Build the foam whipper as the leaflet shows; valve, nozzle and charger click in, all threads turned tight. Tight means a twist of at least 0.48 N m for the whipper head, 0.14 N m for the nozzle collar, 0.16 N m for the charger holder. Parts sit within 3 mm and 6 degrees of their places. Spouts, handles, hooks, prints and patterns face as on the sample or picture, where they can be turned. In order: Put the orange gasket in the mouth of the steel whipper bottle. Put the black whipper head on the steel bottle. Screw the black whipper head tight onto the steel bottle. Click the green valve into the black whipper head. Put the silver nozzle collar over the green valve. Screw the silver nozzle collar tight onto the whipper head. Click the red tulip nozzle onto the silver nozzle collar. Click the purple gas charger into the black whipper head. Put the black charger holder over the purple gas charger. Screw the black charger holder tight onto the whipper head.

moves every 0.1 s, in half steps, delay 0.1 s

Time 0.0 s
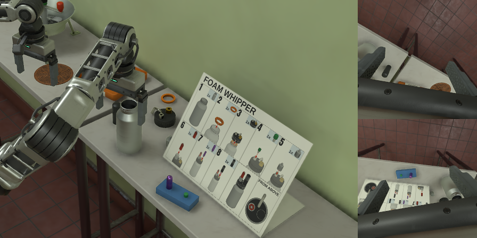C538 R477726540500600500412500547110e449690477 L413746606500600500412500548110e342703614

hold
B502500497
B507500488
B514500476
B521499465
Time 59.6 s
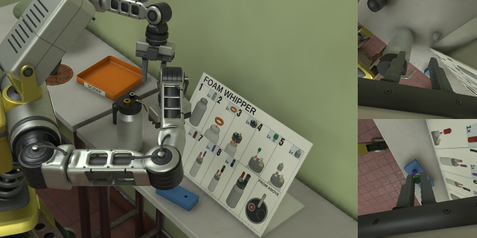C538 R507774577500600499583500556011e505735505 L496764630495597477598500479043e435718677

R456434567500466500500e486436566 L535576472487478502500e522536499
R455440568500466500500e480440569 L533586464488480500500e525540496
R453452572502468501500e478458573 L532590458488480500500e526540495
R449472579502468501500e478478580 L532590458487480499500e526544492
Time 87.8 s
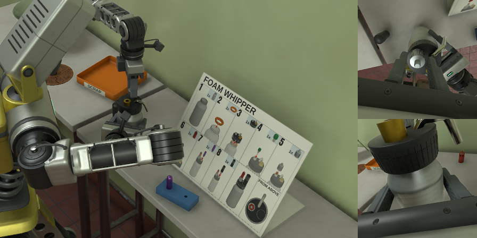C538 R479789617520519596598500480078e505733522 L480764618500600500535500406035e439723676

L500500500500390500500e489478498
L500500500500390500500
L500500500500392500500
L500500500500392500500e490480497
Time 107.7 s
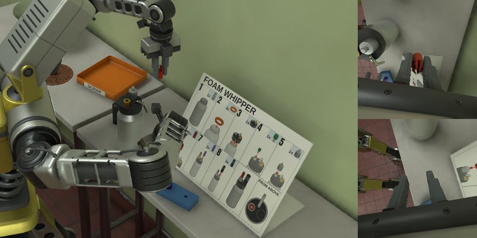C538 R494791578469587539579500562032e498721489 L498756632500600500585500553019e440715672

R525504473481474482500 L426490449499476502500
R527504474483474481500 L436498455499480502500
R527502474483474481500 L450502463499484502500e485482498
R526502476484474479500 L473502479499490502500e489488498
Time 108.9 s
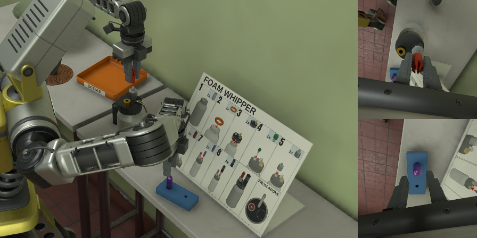C538 R510793564500600500537500593032e497712498 L480752618500600500571500570019e434709673

hold
R500514500 L500500500500492500500
R500528500 L502500501499482497500
R500538500 L503500499499474497500
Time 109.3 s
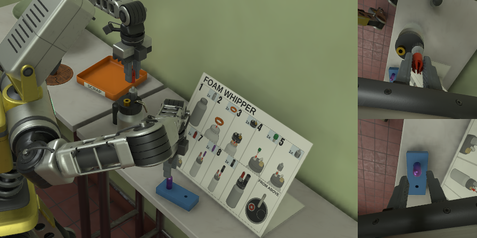C538 R510795563500600500537500593032e497712498 L480752618500600500568500573019e434709673

R498542499e513528501 L500500500500470500500
R500540500e515536495 L500500500499468502500
R500534500 L501500498500466500500
R500524500 L501500498500466500500
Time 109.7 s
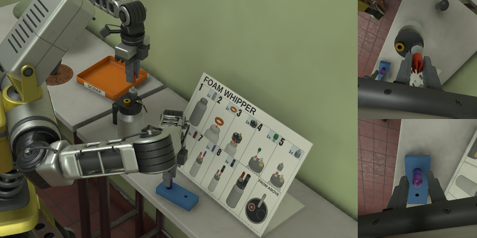C538 R510803563500600500537500593032e500718499 L480752618500600500549500587019e433708673

R500514500500500500477 L500500500500468500500
R500506500 L502500501500474500500
L500500500500480500500
L500500500500488500500
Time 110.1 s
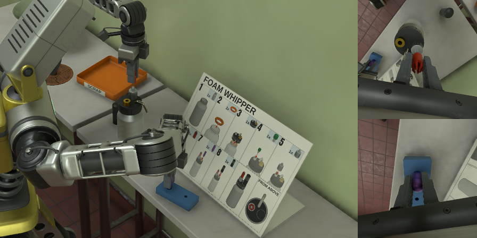C538 R510806563500600500537500593017e501720499 L480752618501600500529500596019e433707672

hold
hold
L500502500500492500500
L501508498500484500500
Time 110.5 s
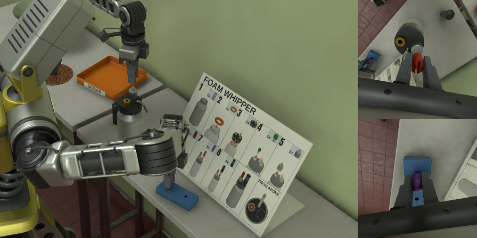C538 R510806563500600500537500593017e501720499 L480753618501600500524500597019e433707672

L501512498500480500500e498494496
L502514501499478502500
L500516500500482500500
L500518500500490500500
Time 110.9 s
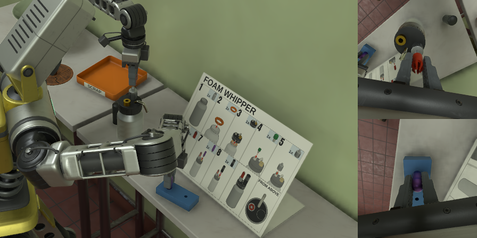C538 R510806563500600500537500593017e501720499 L480755618500600500509500600019e432706672

L500516500500496500500
L500516500
L500518500
L500520500
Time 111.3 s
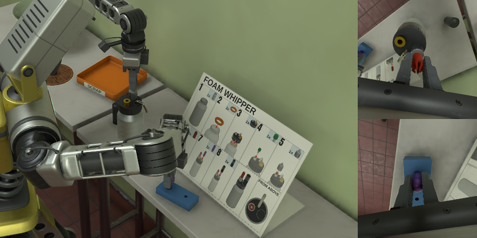C538 R510806563500600500537500593017e501720499 L480759618500600500506500600019e433707672

L502524501
L502528501
L500528500
L500532500
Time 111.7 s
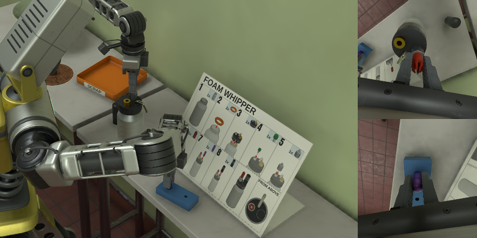C538 R510806563500600500537500593017e501720499 L480760618501600500506500600019e433708673

L500524500
L500514500
hold
L500512500
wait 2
L500504500
L500498500
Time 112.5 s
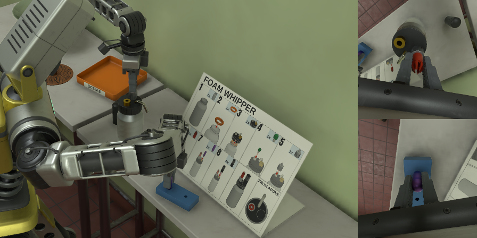C538 R510806563500600500537500593017e501720499 L480760618501600500506500600019e433708673

hold
L500496500
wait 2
L500496500500500500517
hold
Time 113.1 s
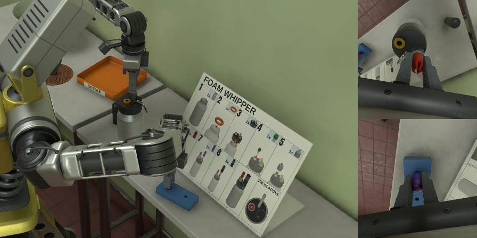C538 R510806563500600500537501593017e501720499 L480760618500600500506500600019e433708673

L500498500
hold
hold
hold
hold
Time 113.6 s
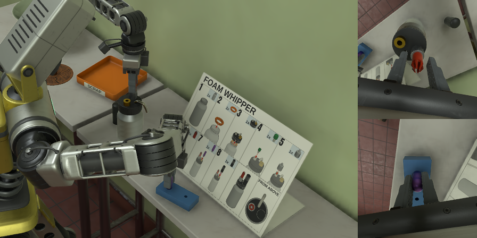C538 R510806563500600500537500593017e501720499 L480760618500600500506500600036e433708673

hold
R500494500 L500490500e496490495
R500484500 L500472500
R500470500 L500454500
R500460500 L500440500
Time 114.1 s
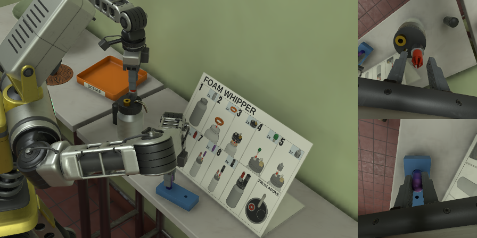C538 R510804563500600500537500593017e500719499 L480756618500600500506500600036e432706672

R497454505500498500500 L496442507500498500510
R490448513500492500500 L489460519500494500500
R481440524500482500500e489470510 L480484534500488500500
R472430539500472500500e488464523 L470504550500482500500
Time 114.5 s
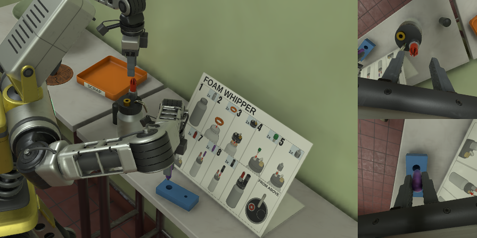C538 R509793565500600500533500594017e498716497 L479745621500600500503500600046e430703671

R467422548500466500500e489466531 L468528553502476501500
R463420550500464500500e489470533 L472554546500474500500
R463422550500462500500e489470538 L480576537500474500500
R463424550500462500500e488472539 L482586534500472500500
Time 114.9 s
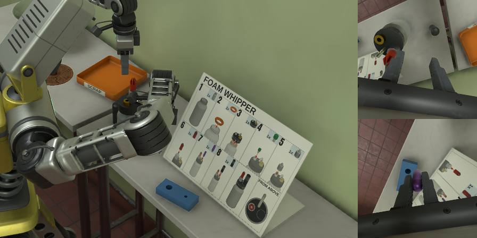C538 R501775576500600500507500600017e496708504 L473754631500600500485500599046e421708679

R463424550500462500500e486474543 L482588531500472500500
R463424550500464500500e485476545 L481588528500474500500e477534523
R461430554500464500500e484478551 L483588529500474500500e478534522
R458446559502462501500e484482558 L483588529500474500500e479538520
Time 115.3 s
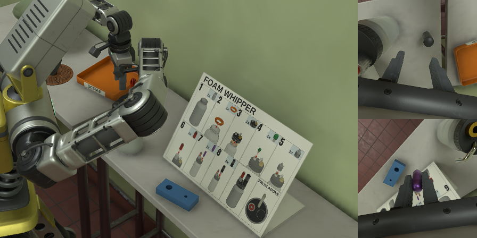C538 R493758587501600500479500598017e493702513 L469773638500600500464500593046e415716686

R451466566501462503500e483488567 L485580526500476500500
R446484575500464500500 L488564521500480500500
R448496572500468500500 L492542514500488500500
R455500560500472500500 L496518507
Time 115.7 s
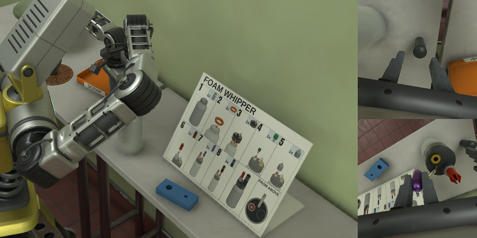C538 R482752602500600500452500588017e489699528 L465789643500600500449500586046e411724689

R471500541502480501500
R487500518
hold
hold
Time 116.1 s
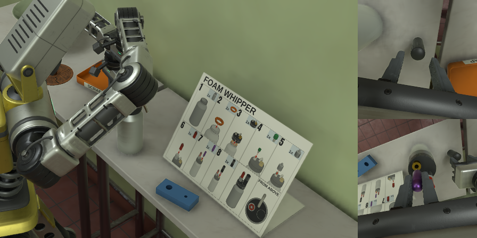C538 R476752609499600500442500581017e487701538 L465791644500600500449500586046e411725690

L500500500
R501506498 L500508500
R501518498499500497500 L501524503
R501524498 L501536503500498500500
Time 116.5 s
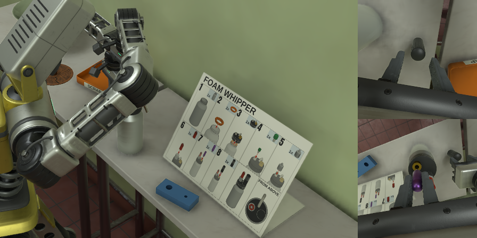C538 R477753609500600500442500581017e487701537 L465792644500600500449500586046e411725690

R499526497 L501540503
R501522498 L499536502
R500520500 L500524500
R500518500e500500500 L500512500500500500475
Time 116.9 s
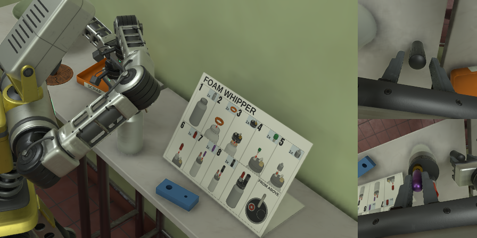C538 R476758609500600500442500581017e488702537 L465800644500600500448500585046e412728691

R503522499 L500506500
R503522499
R503524499
hold
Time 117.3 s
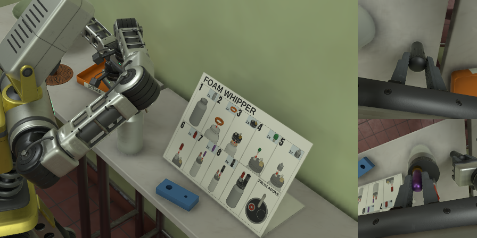C538 R476760609500600501442500581017e489702537 L465801644500600500448500585028e413729691

R503516499 L502500501500500500492
R503514499
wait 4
L503500502
hold
hold
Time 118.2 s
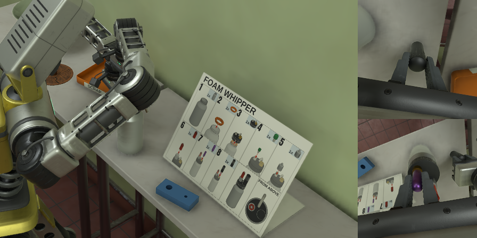C538 R476760609500600500442500581017e489703537 L465801645500600500448500585028e412729691

hold
R503506499
R503498499
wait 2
R500498500
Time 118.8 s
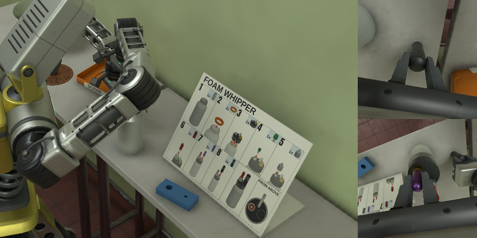C538 R477760609500600500442500581017e489703538 L466801645500600500448500585028e413729691

hold
R500498500500500500515
hold
hold
hold
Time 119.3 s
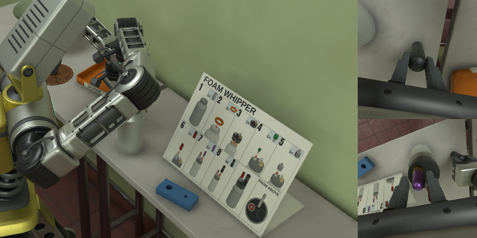C538 R477759609500600500442500581032e488703538 L466801645500600500448500585028e413729691

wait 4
R500498500
R500482500
R500464500
R500450500
R500444500500500500540
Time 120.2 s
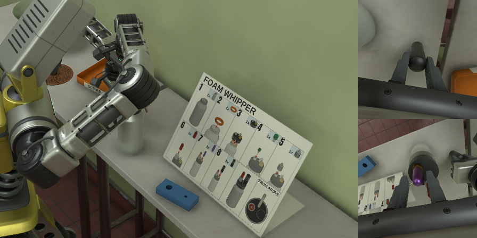C538 R477755609500600500442500581032e488701537 L466801645500600500448500585028e413729691

R505452499499506502540e485482502
R513468498496512507540
R522484499494518510538
R529494499492526514500 L500498500
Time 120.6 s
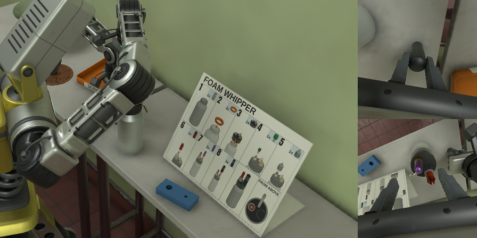C538 R478745608498600499446500584080e485698538 L465801645500600500448500585028e413729691

R533496499490530517500 L500486500
R533498499491530518500 L501472498
R533500499493530519500 L500460496500496500500
R533500499495532520500 L503448490500488500500e500474493
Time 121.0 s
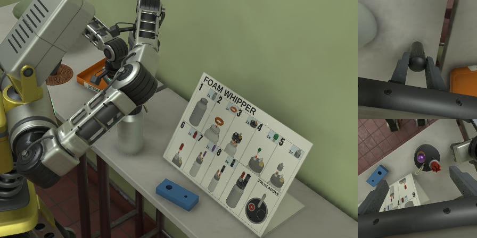C538 R485744608485599494465500594110e487702541 L466798644500600500448500585028e412728690

R532500501496532519500 L505438484500478500500e504466489
R534500502496530519500 L506428478499472502500e508462486
R534498502498530520500 L508424475499468502500
R534498502500530519500 L509426473500464500500
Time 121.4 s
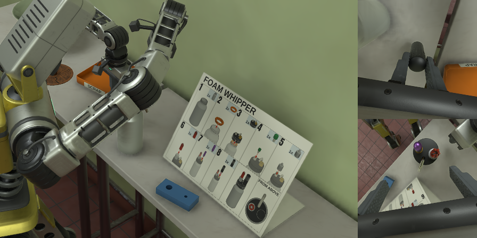C538 R492744608469595496488500599110e489707543 L466784641500600500436500577028e412721688

R533498503500532519500 L509426473500464500500
R535498504500532519500 L509426473500466500500
R535498504502530520500 L509426473500466500500
R535498504505530519500 L508426475500466500500e507454472
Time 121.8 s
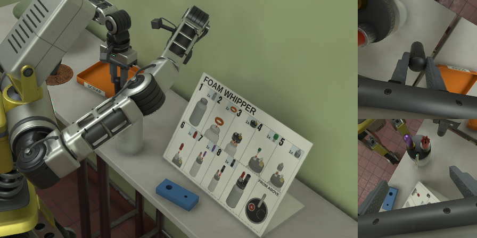C538 R500743609455589506512500599110e492712544 L468767635500600500418500557028e415713684

R534498506505530519500 L508424475500464500500e505452468
R532498505506530517500 L509426473500464500500e508456467
R521506503508530518500 L509426473500466500500e508458467
R508516498509532520500e540530433 L509426473500466500500e507460465
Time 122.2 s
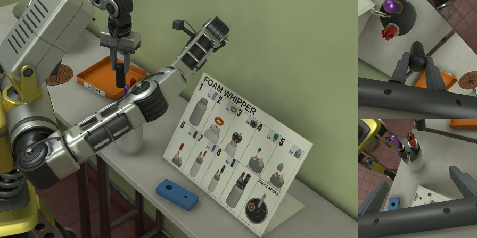C538 R507743610445581520535500594110e494717544 L470751629500600500405500532028e417703677

R490530494510532518500e545544408 L511434467500466500500e509460461
R475538492511532516500e543552400 L512444461500466500500
R467540492511530516500e530560402 L516462449500466500500
R466542491512530514500e521562410 L520482440500466500500
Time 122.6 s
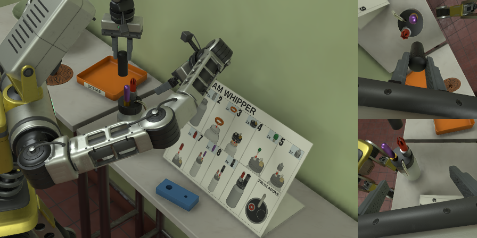C538 R506749609442571540557500582110e503726526 L473736622500600500400500506028e419694669

R467542489514530515500 L520494442500470500500
R467542489514530515500 L516498454500478500500
R466544491515530514500 L508500475498488499500
R466544491516530512500
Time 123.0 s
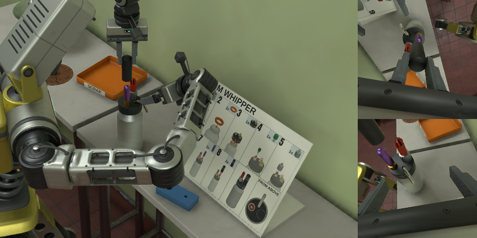C538 R498758607447560560574500567110e506738507 L477733610499600501401500484028e425688659

R468542491516530512500
R470542492517530510500
R471542490518530509500
R469542489518532509500
